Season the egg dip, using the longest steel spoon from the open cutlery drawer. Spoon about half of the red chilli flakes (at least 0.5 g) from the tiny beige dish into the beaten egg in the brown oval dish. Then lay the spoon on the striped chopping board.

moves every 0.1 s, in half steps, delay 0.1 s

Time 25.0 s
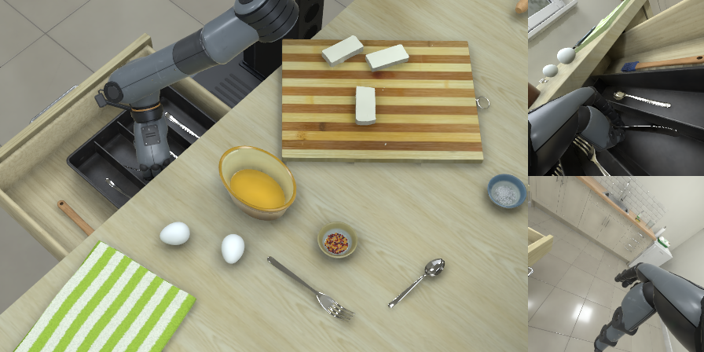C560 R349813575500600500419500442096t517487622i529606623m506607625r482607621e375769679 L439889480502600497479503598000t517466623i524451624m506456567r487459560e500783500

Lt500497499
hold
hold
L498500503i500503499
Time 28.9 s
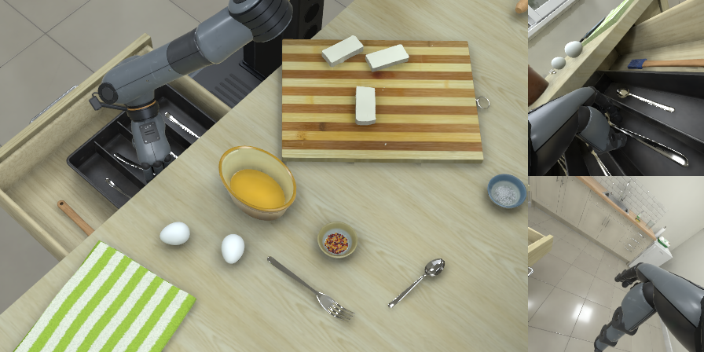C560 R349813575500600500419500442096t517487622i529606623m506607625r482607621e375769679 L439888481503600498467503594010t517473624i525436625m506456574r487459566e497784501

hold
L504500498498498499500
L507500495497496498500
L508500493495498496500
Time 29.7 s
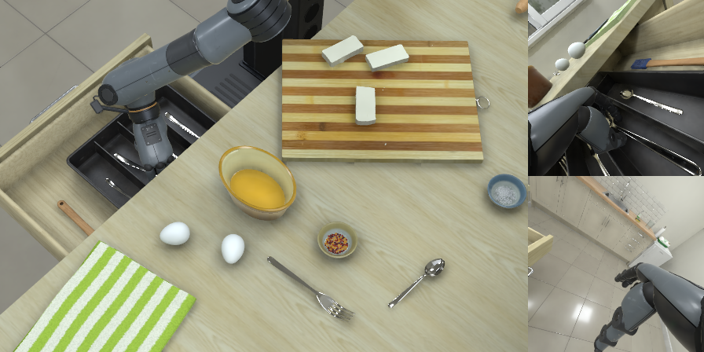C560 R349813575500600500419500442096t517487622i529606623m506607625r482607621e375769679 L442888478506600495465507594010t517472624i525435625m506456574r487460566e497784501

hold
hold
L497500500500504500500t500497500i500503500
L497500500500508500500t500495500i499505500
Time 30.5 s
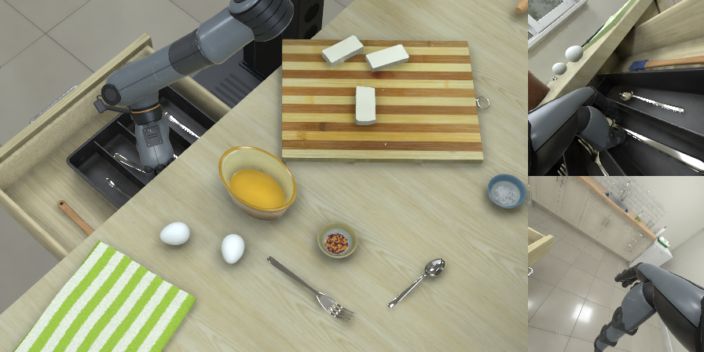C560 R349813575500600500419500442096t517487622i529606623m506607625r482607621e375769679 L442888478507600494474507596001t517467624i525441625m506456574r487460566e498783500

L500498497500508500500t500495500i499506500
Lt500495500i499505500
L500500500500502500500t501498499i500504498
Lt501495498i499507497m500500498r500500498
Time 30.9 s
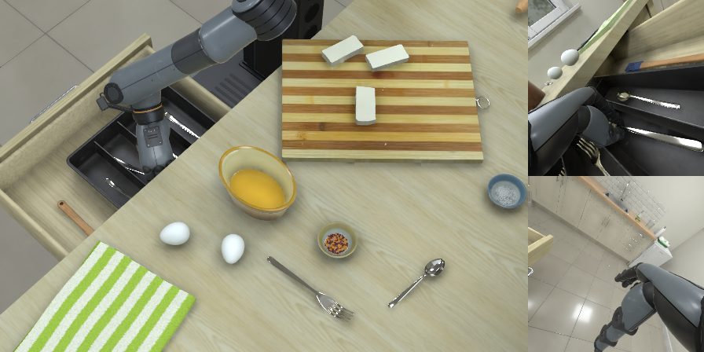C560 R349813575500600500419500442096t517487622i529606623m506607625r482607621e375769679 L442888478506600495478507597000t516463624i524446626m506456574r487460566e499782500

Lt501494498m500500497r500500497
Lt501493498i499506498
Lm500500497r500500497
Lm500500497r500500497
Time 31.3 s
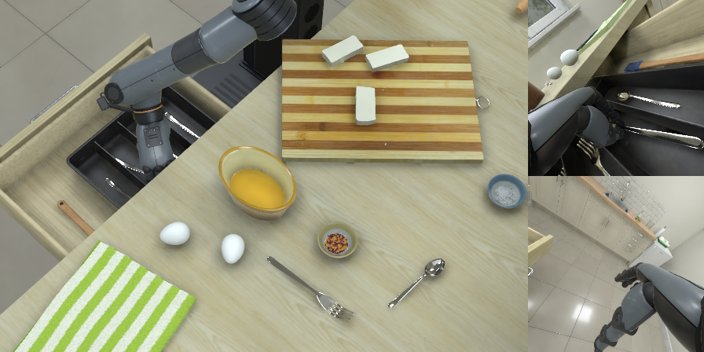C560 R349813575500600500419500442096t517487622i529606623m506607625r482607621e375769679 L442889478506600495479507597000t516462623i524449625m506456572r487460564e499782500

Lm500500497
Lm500500497r500500497
hold
Lm500500497r500499498
L499498502
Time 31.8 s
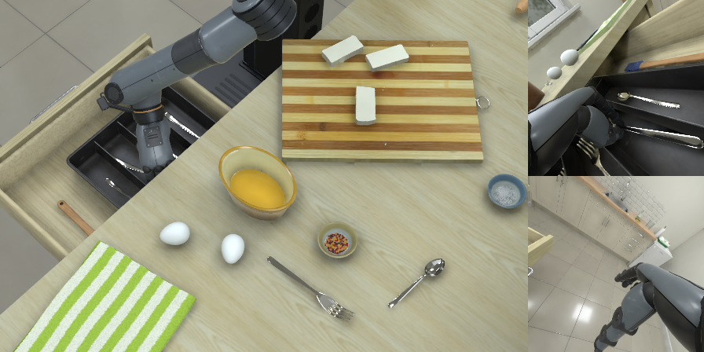C560 R349813575500600500419500442096t517487622i529606623m506607625r482607621e375769679 L442889478506600495479507597000t516462623i524449625m506456568r487459560e499782500

L495496503502500501500
L492492507503502502500
L491490508
L490488510500504503500
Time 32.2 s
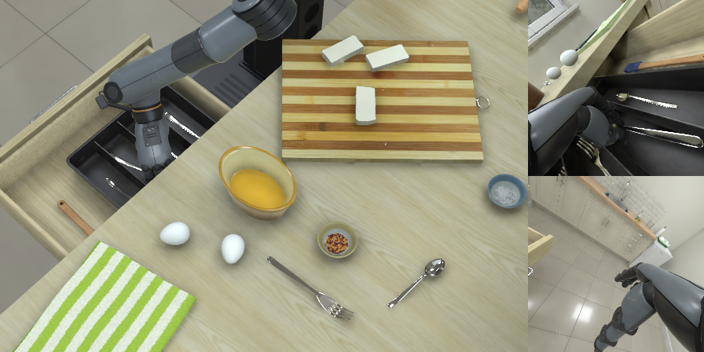C560 R349813575500600500419500442096t517487622i529606623m506607625r482607621e375769679 L441887479505600496479505598000t516462623i524449625m506456566r487459559e499782500

L488484511502506504500
L488480511503506502500
L488478511503506500500
L487474510502508501500r500499499
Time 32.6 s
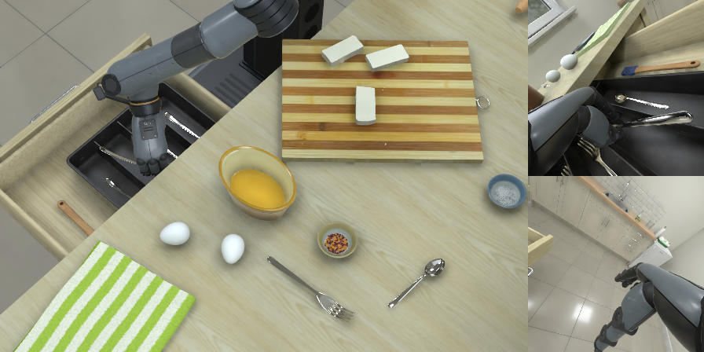C560 R349813575500600500419500442096t517487622i529606623m506607625r482607621e375769679 L438884481503600497483503599000t516461623i524450624m506456566r487459559e500779500

L487470510502510501500t501498500i500503499
L490468510500510500500i500502499m500500501r500500501
L493466509500510500500m500500502
L492466507501512498500i500503499r500501502
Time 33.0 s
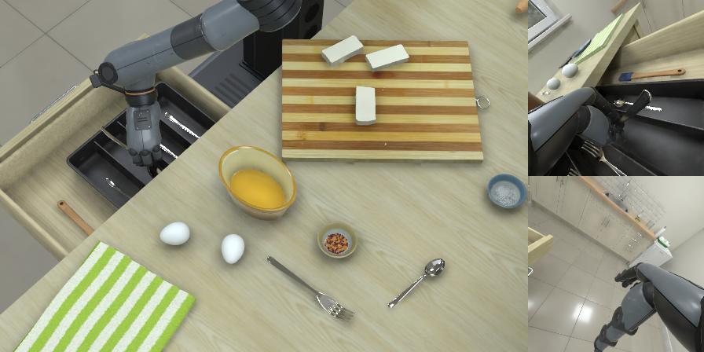C560 R349813575500600500419500442096t517487622i529606623m506607625r482607621e375769679 L435877483502600497490503599000t516461623i524450624m506456566r487458559e502775500

L491466508501512498500m500500502
L491464508500512500500r500500501
L491464508500514500500t501497499r500500501
L491466508502512501500
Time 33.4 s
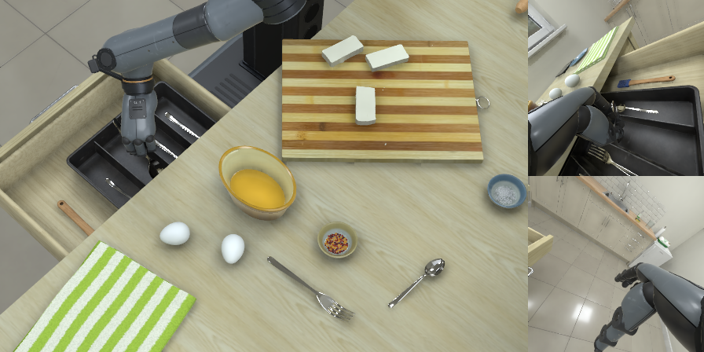C560 R349813575500600500419500442096t517487622i529606623m506607625r482607621e375769679 L434870485503600497500503600000t516461623i524450624m506456568r487459560e504770501

L496480505
L497494500500502500500
hold
L500500500
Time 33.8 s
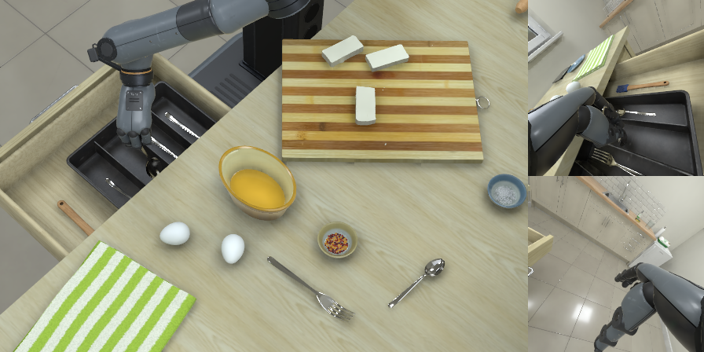C560 R349813575500600500419500442096t517487622i529606623m506607625r482607621e375769679 L433866486502600498504502600000t516461623i524450624m506456568r487459561e506769501

L502502501
L500510503500494500500
L496522505500486500500
L495528503500484500500
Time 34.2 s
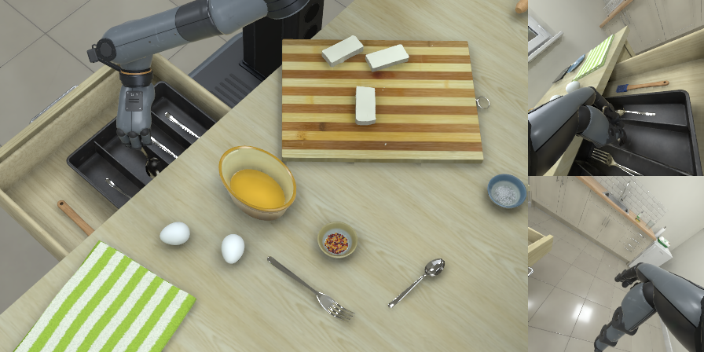C560 R349813575500600500419500442096t517487622i529606623m506607625r482607621e375769679 L433868486502600498501502600000t516461623i524450624m506456568r487459561e503770501

L495528503500484500500
L499526502500486500500
L500526503499486502500
L502528501499486502500
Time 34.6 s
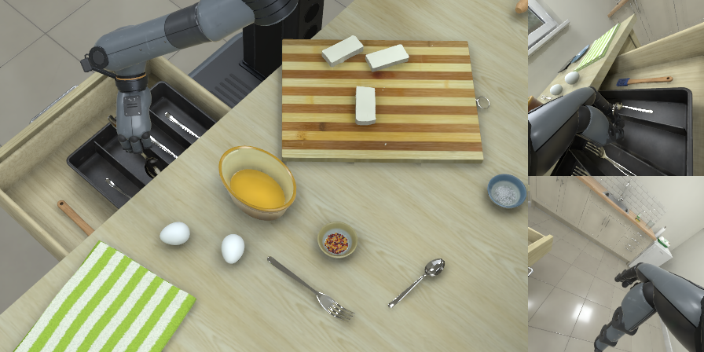C560 R349813575500600500419500442096t517487622i529606623m506607625r482607621e375769679 L432874487503600498489502599000t516461623i524450624m506456568r487459561e498775501

L500526500500488500500
L500516500500492500500
hold
hold
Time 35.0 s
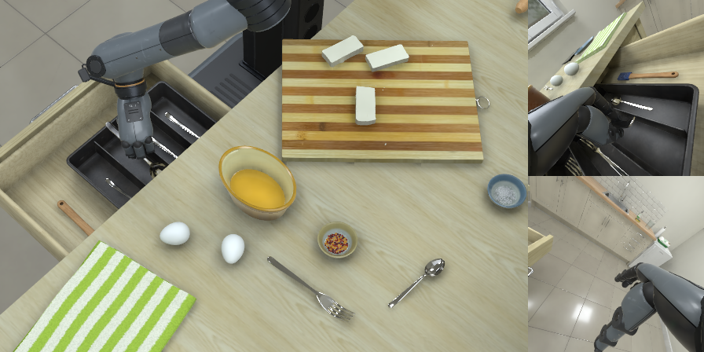C560 R349813575500600500419500442096t517487622i529606623m506607625r482607621e375769679 L432878487502600498482503598000t516461623i524450624m506456568r487459561e496778501

hold
hold
L500512500500496500500
L501522498500492500500
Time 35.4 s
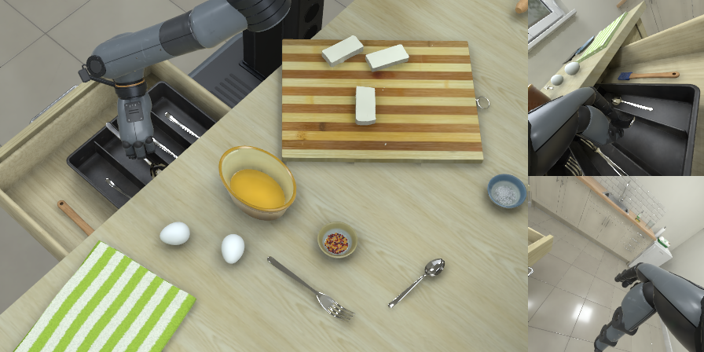C560 R349813575500600500419500442096t517487622i529606623m506607625r482607621e375769679 L432878487502600498481503598000t516461623i524450624m506456568r487459561e496778501

L502528497500490500500
L501528496500490500500
L501526498500492500500
L501522498499492502500
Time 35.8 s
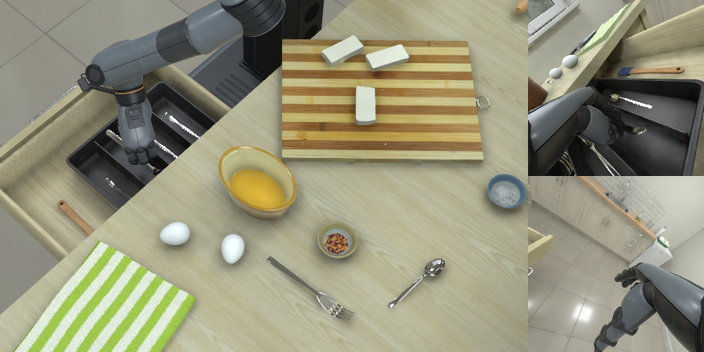C560 R349813575500600500419500442096t517487622i529606623m506607625r482607621e375769679 L432884486503600498475503597000t516461623i524450624m506456568r487459561e493783502

L501520498499494502500
L500516500500496500500
hold
L502502501500498500500
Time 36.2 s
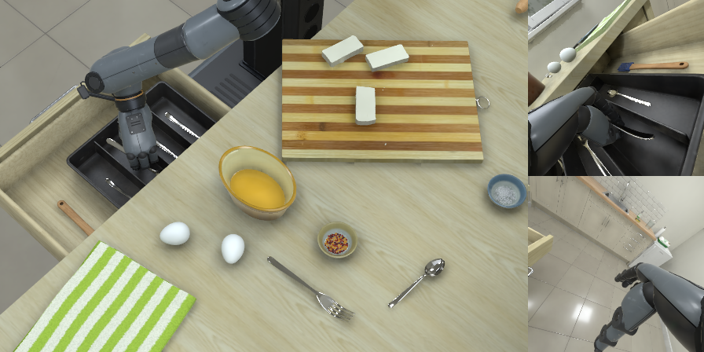C560 R349813575500600500419500442096t517487622i529606623m506607625r482607621e375769679 L432889486503600498471503596000t516461623i524450624m506456568r487459561e492786503

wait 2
Lt501498499i500502499
Lt500499500i500501500
Lt500501500i500499500
Lt500501500i500499500
Lt500502500i500498500
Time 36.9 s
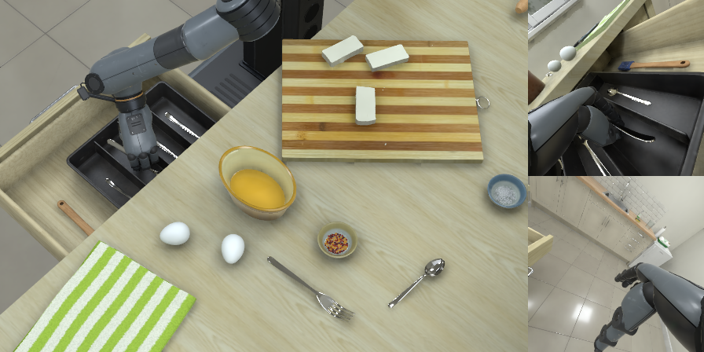C560 R349813575500600500419500442096t517487622i529606623m506607625r482607621e375769679 L432889486502600498470503595000t516462623i524449625m506456568r487459561e492786503

Lt500503500i500497500
Lt501506500i501492500m500500501r500500501
Lt501510500i501488500m500500504r500501503
Li501489500m500500505r500501504
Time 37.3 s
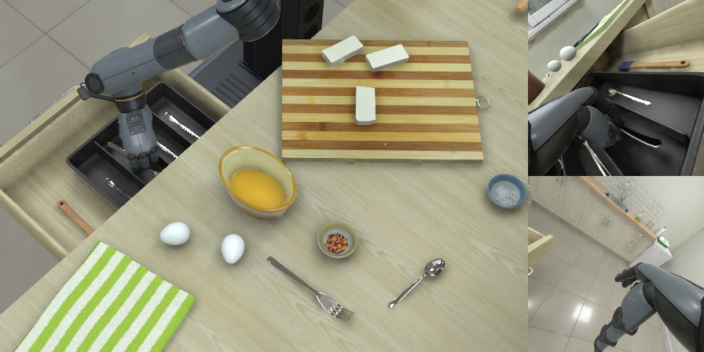C560 R349813575500600500419500442096t517487622i529606623m506607625r482607621e375769679 L432889486502600498470503595000t516466623i524444624m506456569r487459561e492786503

Lm500500505r500501504
Lt500501500r500500503
hold
hold
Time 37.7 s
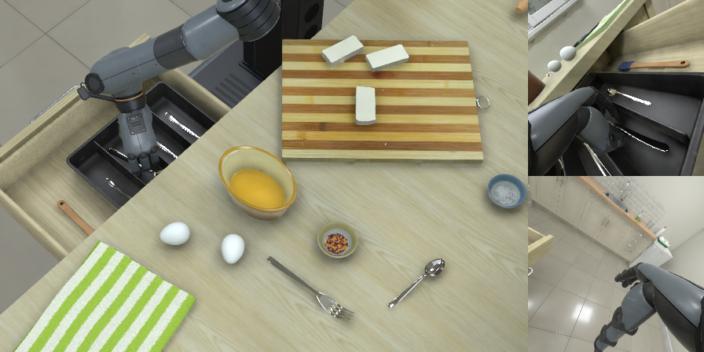C560 R349813575500600500419500442096t517487622i529606623m506607625r482607621e375769679 L432889486502600498470503595010t517472623i525435625m506456574r487460566e492786503

hold
L509498492500498500500
L518496487
L522496485500496500500
L522496485
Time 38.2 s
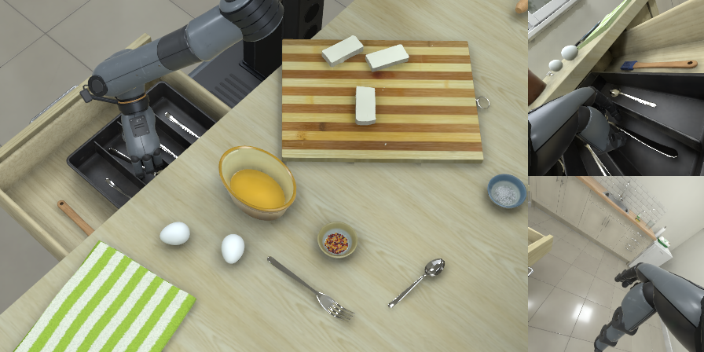C560 R349813575500600500419500442096t517487622i529606623m506607625r482607621e375769679 L434888484502600498469503595010t517472623i525435625m506456574r487459566e493785502

L522496485500498500500
L521498486500498500500
L513498493
L504500498
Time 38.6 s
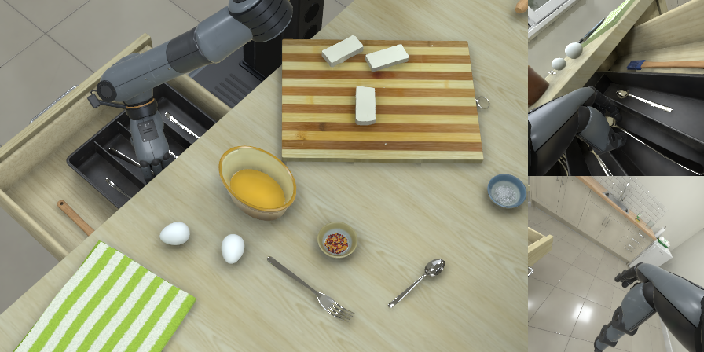C560 R349813575500600500419500442096t517487622i529606623m506607625r482607621e375769679 L439887481502600498467503594010t517472623i525435625m506456574r487459566e498784501

hold
hold
L500500500500504500500t500497500i500501500
L501500498500508500500t500495500i500503500
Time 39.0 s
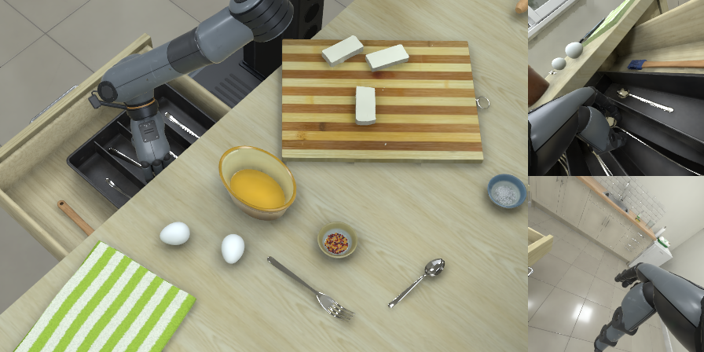C560 R349813575500600500419500442096t517487622i529606623m506607625r482607621e375769679 L439888481503600498468503595010t517472623i525435625m506456574r487459566e498784501

L501498498500510500500
L500498500500512500500t500496500i500504500
L500500500500512500500t500496500i500504500
L500500500500510500500
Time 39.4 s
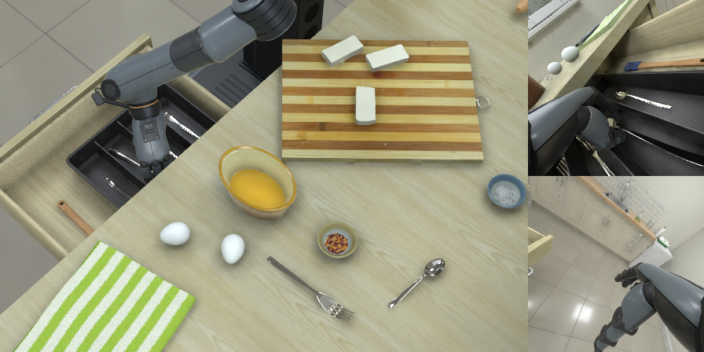C560 R349813575500600500419500442096t517487622i529606623m506607625r482607621e375769679 L439887481502600498476503597002t517466623i525439625m506456574r487459566e499782500

L501500498500508500500t500496500i500504500
Lt500496500i500504500
L500500500500502500500t500496500i500504500
Lt501500500i500501500
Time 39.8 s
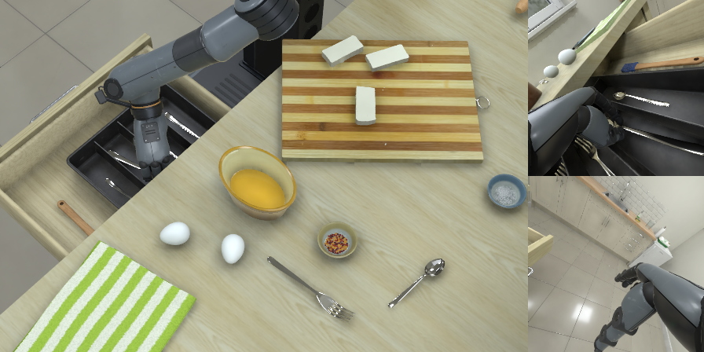C560 R349813575500600500419500442096t517487622i529606623m506607625r482607621e375769679 L439887481502600498480503598000t516463624i524443625m506456574r487459566e500782500

Lt501497498i500504498m500500499r500500499
Lt501494498i500506498m500500497r500500497
hold
Lm500500497r500500497
